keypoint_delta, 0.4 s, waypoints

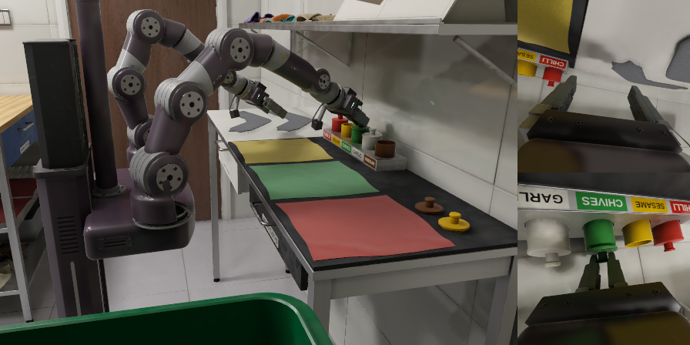R 298 263 1296, 68 56 47, -57 0 82, 18. L 53 274 1509, 72 58 39, -48 0 88, 94. Base. Camera 1208, 0 31 95, 100 0 0

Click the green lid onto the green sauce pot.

R500508500490499515510499485 L499499500 B500500500
